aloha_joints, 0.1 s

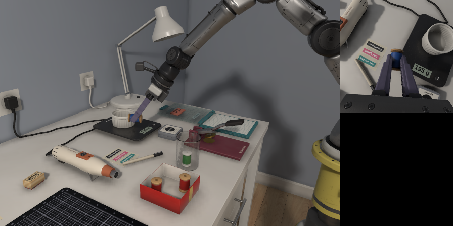R joints -8 39 6 91 37 13 132, 606 122 105, 52 21 -83, 37 -93 0, 16. Camera 125 757 432, 45 -81 -37, -87 -49 3
[-0.147, 0.676, 0.111, 1.596, 0.651, 0.223, 2.307, 0.19]

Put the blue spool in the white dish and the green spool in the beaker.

[-0.079, 0.796, 0.047, 1.442, 0.553, 0.327, 2.359, 0.11]
